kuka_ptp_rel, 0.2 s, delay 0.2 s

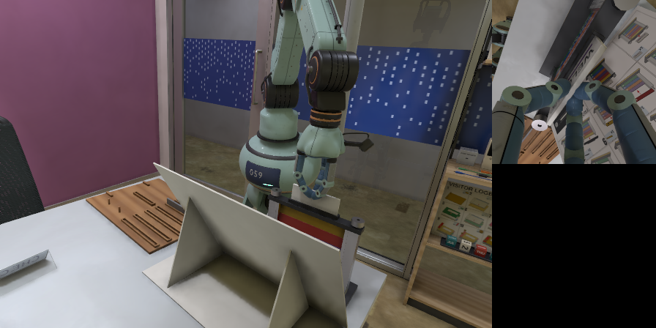R joints -35 28 95 -4 52 43, 411 303 226, -2 1 -100, 99 -10 -2, 1, tips 0 -12 146, 5 4 146, -6 4 145. Torso joints 282. Base. Camera 994 461 491, -82 -47 -34, -52 85 7

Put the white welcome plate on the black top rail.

GRIP(3.8)
SET_thumb({thumb_x 0.0, thumb_y -12.2, thumb_z 5.1})
SET_index({index_x 14.1, index_y 8.1, index_z 8.1})
SET_middle({middle_x -13.2, middle_y 8.1, middle_z 7.1})
